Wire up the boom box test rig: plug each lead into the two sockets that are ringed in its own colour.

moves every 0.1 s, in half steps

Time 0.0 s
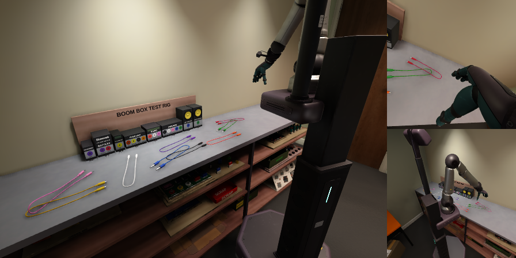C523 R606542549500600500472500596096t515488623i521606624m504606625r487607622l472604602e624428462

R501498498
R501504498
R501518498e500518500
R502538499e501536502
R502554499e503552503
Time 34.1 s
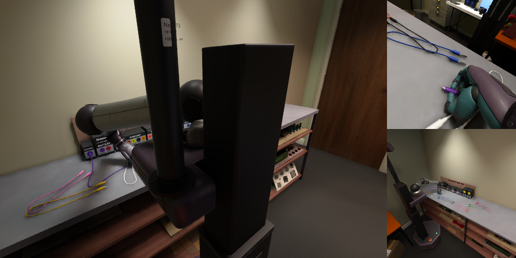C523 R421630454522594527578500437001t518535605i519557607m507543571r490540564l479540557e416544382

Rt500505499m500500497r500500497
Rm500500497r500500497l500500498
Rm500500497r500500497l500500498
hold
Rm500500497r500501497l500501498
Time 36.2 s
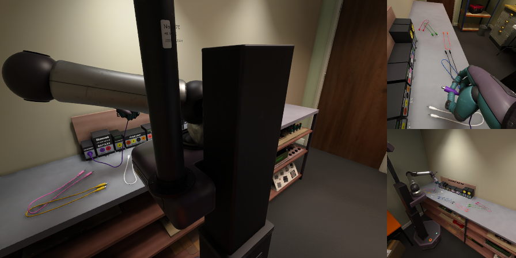C523 R417565454482589542598513514000t518537605i519556607m507546562r490543555l478542550e419505340

R435390464507432512500t503521486i505479485
R414440458503438513500t503523485i505478484
R399496460498446514500t504525482i506476481
R408558473490462514500t503522485i505479484
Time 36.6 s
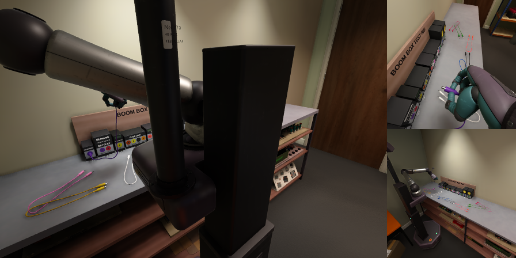C523 R403553447461586533585520549000t518537606i519556607m507546562r490543555l478542550e427492331

R424600490484474514500t503518489i504482488m500500498r499501499l500501499
R445628504482486512500t502515491i503485490m500500499e469522554
R456640511480492511500t503518489i504482488e460538564
R463644515480496511500t503521486i504480485m500500501l500500501
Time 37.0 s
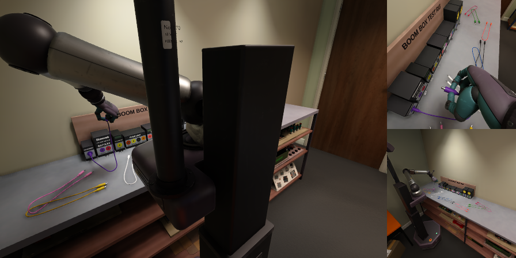C523 R390571446452586520577530556000t518536606i519556608m507546561r489544555l478543550e423494338

R465644515478496511500t504523484i505478483r500500501
R467644516479496509500t504526482i505476481
R467642516481496509500t505527481i506475480
R464636517483498508500l501499500e470568579
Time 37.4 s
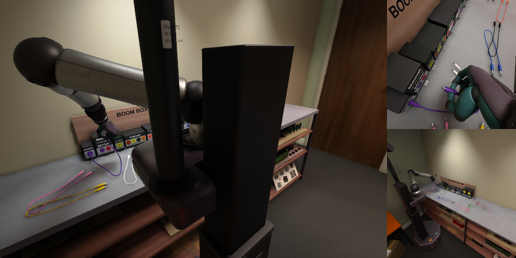C523 R384596448447585508574541554000t518537606i519556607m507546562r490544556l477543551e417501352

R463624521485498508500e474576574
R460604526490498506500e478580565
R461584531
R466562528
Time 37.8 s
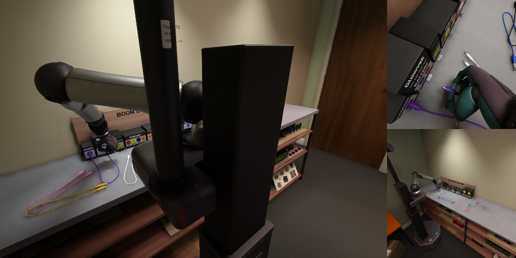C523 R376615452445583502572546552000t518537606i519556607m507546562r490544556l478542551e413514363

R473544522
R486524513
Rt503523484i505478483
Rt503519488i505481487m500500499r500501498l500501499
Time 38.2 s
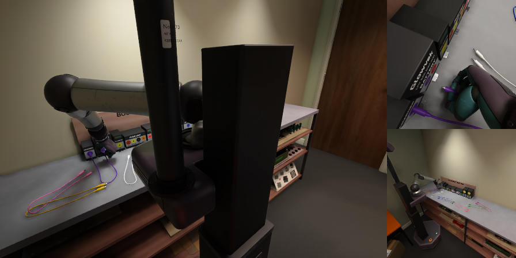C523 R373621455444583502572547552000t518537606i519556607m507546562r490544556l478542551e413520367

Rt502515491i503484490m500500498
Rt502512493i503487492m500500499
Rm500500501r500499500
hold
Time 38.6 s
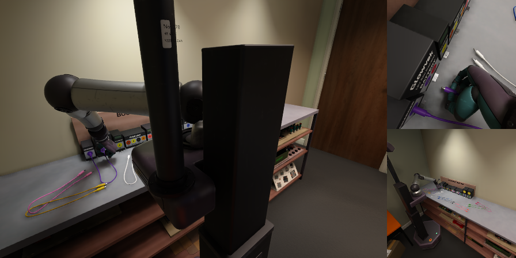C523 R373621455444583502571547552000t518536606i519556608m507546561r490544554l478543550e413520367

R500498500
R495496509498500499500r500500501l501499501
R488496522496502499500
R483496531495502497500
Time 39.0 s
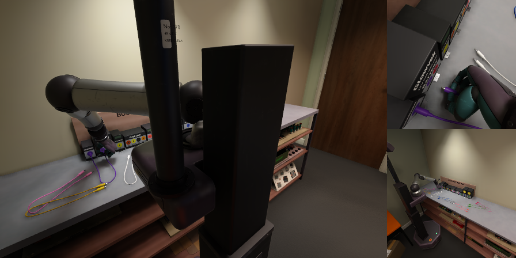C523 R371621456445583502572547551000t518535606i519556608m507546562r490543555l478542550e413521369

R483498533
R488498522
hold
hold
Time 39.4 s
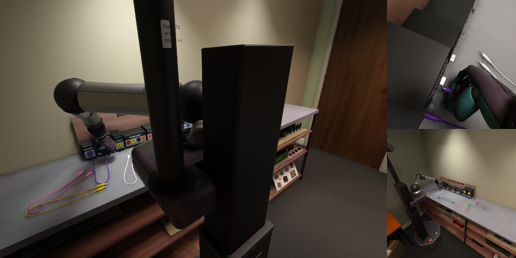C523 R369621460446584500573547550000t518535606i519556608m507546562r490543556l478542550e413523374

hold
R501498502498500499500
R498498506495500497500
R498498508
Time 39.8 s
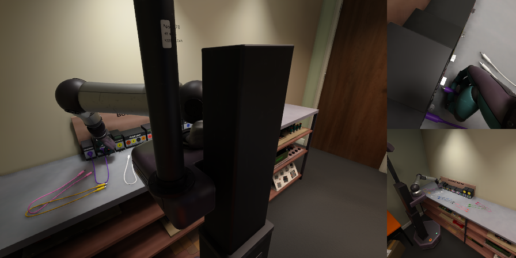C523 R368621461447585499573547550000t518535606i519556608m507546562r490543556l478542550e413524375

R498498508
R498498506
R498498508
R495498509498506499500
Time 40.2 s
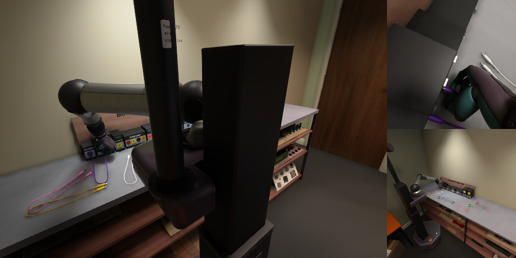C523 R368621462447585498574547549000t518535606i519556608m507546562r490543556l478542550e413525377

R494496509496510499500
R494496509495512497500t502515493i503486491
R493494511495512497500t504517491i504484489
R492494512497510497500t504520488i504481486
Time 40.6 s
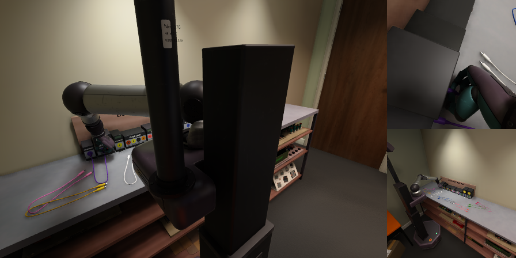C523 R367621463449586499578546543000t517536605i519556607m507546562r490543556l478542550e414527379

R492496514496508499500t505523486i505479484
R492496514498506499500t506525483i506477482
R489496518t507527481i506476480
R489494518500504500500
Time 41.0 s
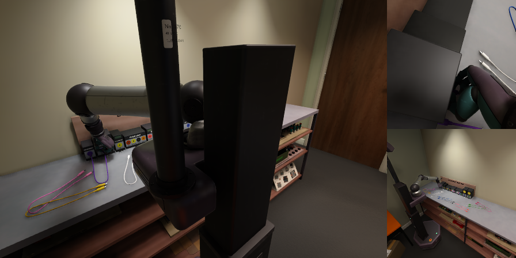C523 R366621464450587500580546539000t514537605i519556607m507546562r490543556l478542550e414528382

R487494519t507526481
R490494516500502500500i506475480
hold
R498494506503490503500
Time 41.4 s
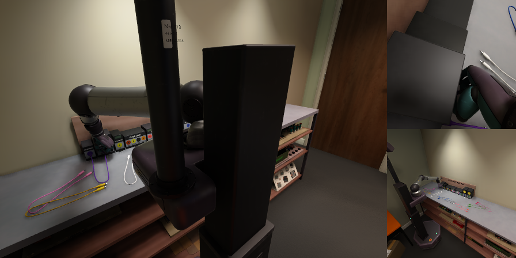C523 R365621465450587501580546538000t513538604i519556607m507546562r490543556l478542550e415529384

R504496501507482506500
R505498497509480506500
R507498496507484506500
hold
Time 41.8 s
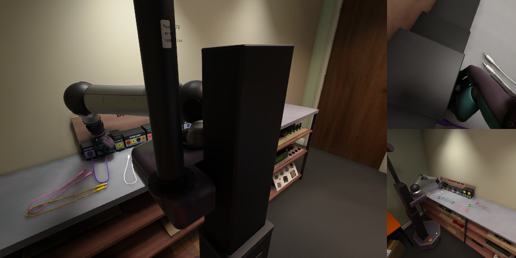C523 R366621465447585499575547547000t515537605i519556607m507546562r490543556l478542550e414527380

hold
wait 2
Rt503514492i503486492
Rt499500500i500499500
Rt500498500i500502500
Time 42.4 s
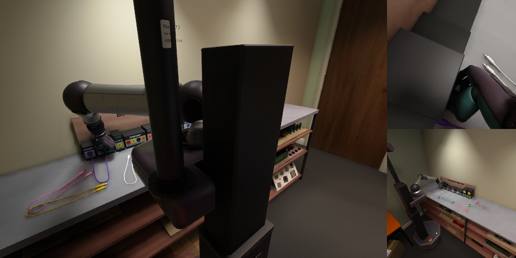C523 R366621465447585499574547548001t515536606i518557608m507546562r490543556l478542550e414526380

Rt500496500i500503500
Rt501493501i499507499m500499503r500499502l500499501
Rt502492501i499508499m500498507r500496504l501498505
Rt502497501i499505500m500499508r500499505l500499504
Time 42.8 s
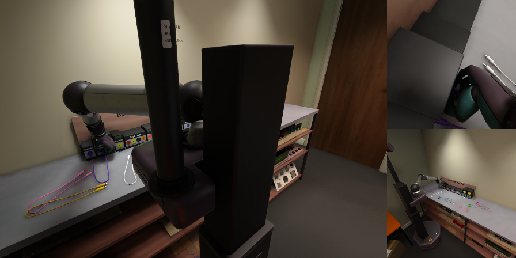C523 R366621464447585499574547548012t516528606i518565607m507544567r490541558l478540553e414526380

Rt502500500m500499507r500499503l501498504
Rm500500505r500501505l501499504
Ri500499500m500500504l501499504
R504492499
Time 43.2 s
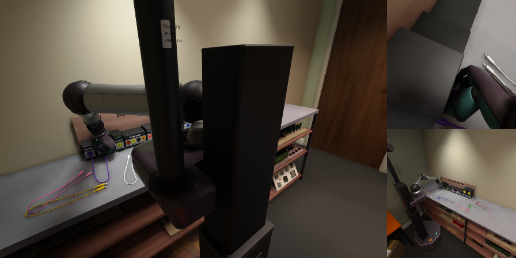C523 R366621464447585499574547548011t517529606i517565608m507544573r490541564l479539558e414526380

R510484501r500500502
R521468499502500499500l500500501e498480485
R535450493503500497500e498462468
R555436473506498493500r500499501e496450439
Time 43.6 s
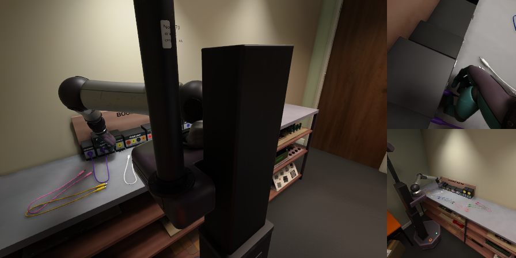C523 R370616464448585500575546548010t517529606i518565608m507544574r490541565l479539559e414523377

R572428447509498488500
R586434420512496485500
R591448400515496481500
R594464389517496482500
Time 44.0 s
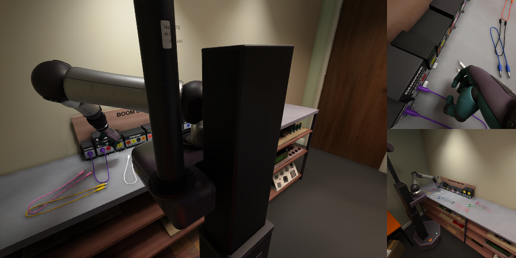C523 R383605451455589505577536553010t517529606i518565608m507544574r490540566l479539559e414511360

R593478384518496480500e526482350
R594488382517496482500e534496350
R594498382517496482500
R594508382517496482500
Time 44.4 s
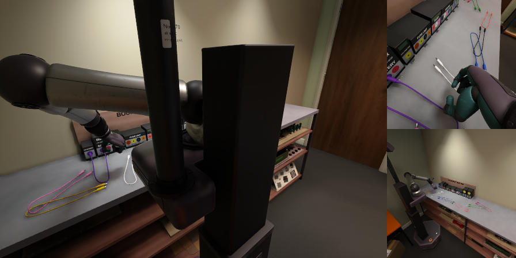C523 R399604432464592513578522558010t517529606i518565608m507544574r490540566l479539559e419509335

R593518384517494482500
R591528384517494482500
R591536386517496482500e583558363
R584546396515496483500
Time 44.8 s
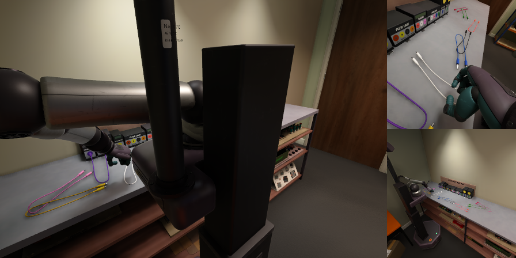C523 R414609412473594522578508562010t517529606i518565608m507544574r490540566l479539559e430514312

R570560415514496485500
R549566441
R527562468
R511544489501500498500
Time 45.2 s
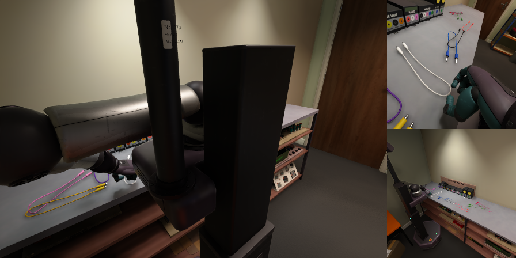C523 R422619403478594527577500563010t517529606i518565608m507544574r490540566l479539559e440525299

R502524499
hold
R502502501
hold
R502500501
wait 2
R499500502
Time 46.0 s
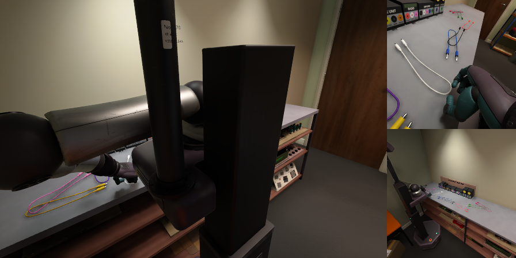C523 R422621403478594526577500563010t517529606i518565608m507544574r490540566l479539559e440527299

hold
hold
hold
hold
R490510516500498500500
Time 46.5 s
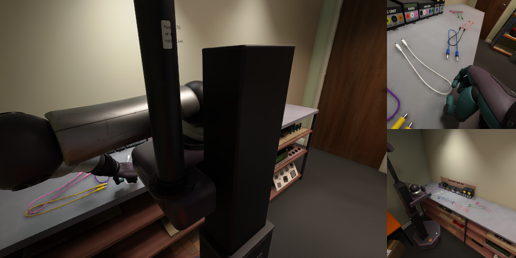C523 R422621403478594526577500563010t517529606i518565608m507544574r490540566l479539559e440527299

R478520529500496500500
R474530534
R478534527
R488536515500498500500
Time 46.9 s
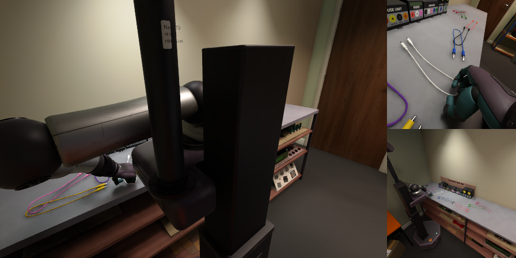C523 R418626407478594526576500565010t517529606i518565608m507544574r490540566l479539559e435530304

R496532507
R501522502
hold
R502504501
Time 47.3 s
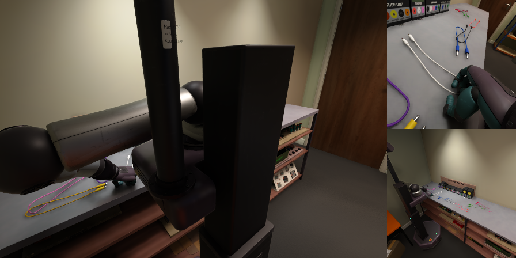C523 R417629408478594526576500565010t518529606i518564607m507544574r490540566l479539559e434533305

hold
hold
Rt500505501i501495501
hold
hold
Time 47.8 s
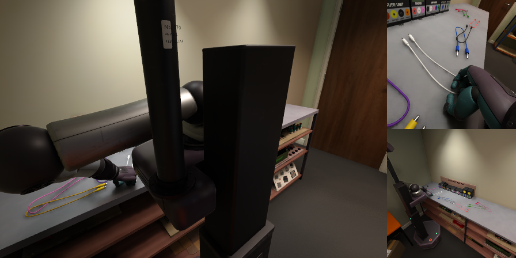C523 R417629408478594526576500565005t518533606i519560608m507544574r490540566l479539559e434533305

Ri500495500
Ri500495500
Rt499502500i500495500
Rt499503500i500495500
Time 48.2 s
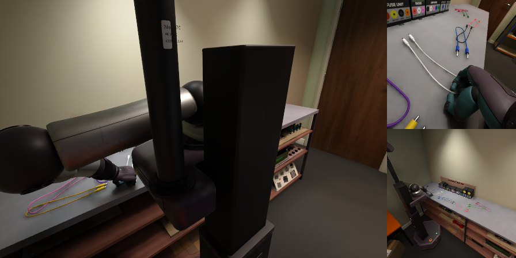C523 R417629408478594526576500565000t518535606i519555608m507544574r490540566l479539559e434533305

Rt499503500i500495500
Rt499503500
Rt500503500i501496499
Rt500503500i501496499
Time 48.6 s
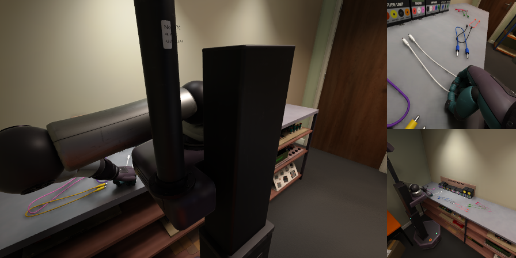C523 R417630408478594526576500565000t518537606i519551608m507544574r490540566l479539559e434534305

Rt500504500
Rt499500500i500499500
Rt500503499i500497498m500500499r500500499l500500499
Rt500505497i501494496m500500497r500500497l501500497
Rt500506497
Rm500500497r500500497l501501497
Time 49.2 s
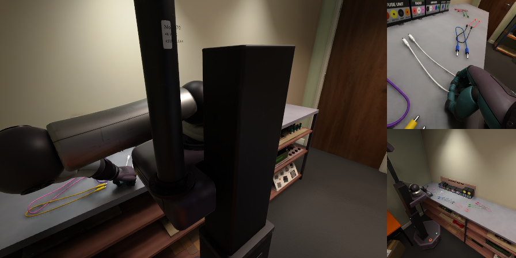C523 R417630408478594526576500565000t518538606i520551608m507544571r490540563l479539557e434534305

Rm500500497r500500497l501500497
Rm500500497l500500498
Rm500500497r500500497l500500498
Rm500500497r500500497l500500498
Rm500500497l500501498
